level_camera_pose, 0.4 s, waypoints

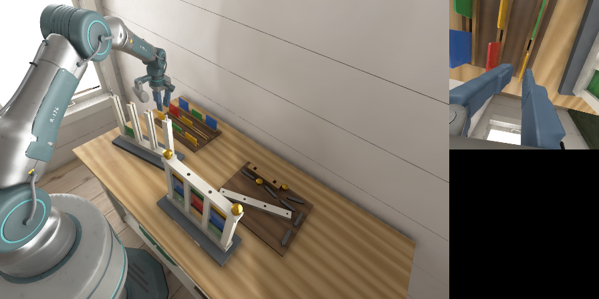R -237 654 850, 0 100 1, -63 1 -77, 22. Base. Camera 1500, 8 73 68, 99 -11 0
R441663463500600501437501423022 B500500500

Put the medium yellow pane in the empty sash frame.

R441676463500600501436501423022
